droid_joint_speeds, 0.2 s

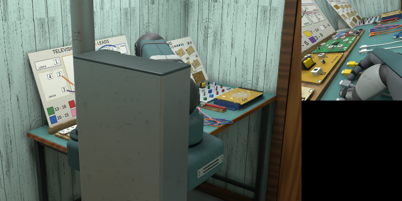R joints -49 76 87 -46 68, 488 542 12, -1 83 -56, 100 2 0, 11, tips 16 28 125, 15 65 126, 6 44 74. Torso joints 695. Base. Camera -714 -559 698, 74 60 -31, 63 -77 0

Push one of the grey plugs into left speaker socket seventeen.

[0.00, 0.00, 0.00, 0.00, 0.00, 0.88, 0.000, 0.000, 0.000, 0.000, 0.000, 0.000, 0.000, 0.000, 0.000, 0.000, 0.000, 0.000, 0.00]
